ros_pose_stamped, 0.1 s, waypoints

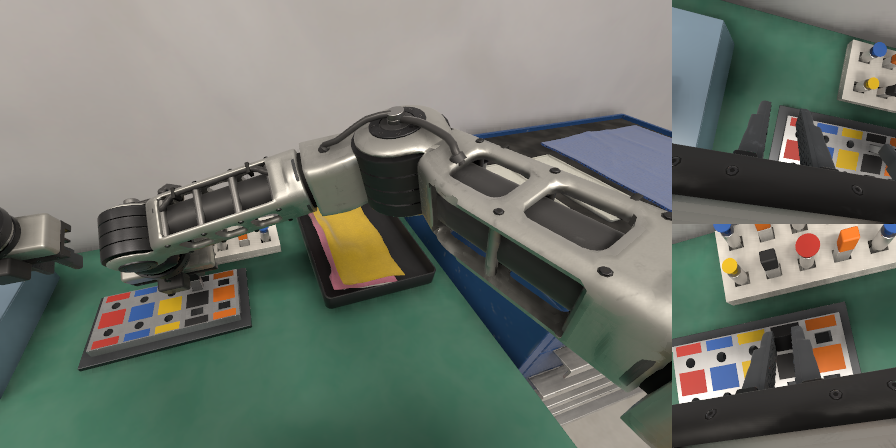R 533 82 69, 54 -3 -84, -5 -100 0, 17. L 562 254 120, 50 -2 -87, -5 -100 0, 28. Base. Head -20 40. Camera 120 -29 466, 72 -26 -64, -34 -94 0
right_pose: {position: {x: 0.5328, y: 0.0822, z: 0.0688}, orientation: {x: 0.959, y: -0.025, z: 0.282, w: 0.009}}
right_gripper: {position: 0.0169}
left_pose: {position: {x: 0.5623, y: 0.2538, z: 0.1205}, orientation: {x: 0.966, y: -0.026, z: 0.257, w: 0.006}}
left_gripper: {position: 0.0275}
base: {forward: 0.0000, left: 0.0000, turn_left: 0.000}
head: {pan: -0.350, tilt: 0.698}

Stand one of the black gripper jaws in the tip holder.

right_pose: {position: {x: 0.5323, y: 0.0823, z: 0.0627}, orientation: {x: 0.959, y: -0.025, z: 0.282, w: 0.009}}
right_gripper: {position: 0.0003}
left_pose: {position: {x: 0.5623, y: 0.2538, z: 0.1205}, orientation: {x: 0.966, y: -0.025, z: 0.257, w: 0.005}}
base: {forward: -0.0002, left: 0.0001, turn_left: 0.001}
head: {pan: -0.349, tilt: 0.701}
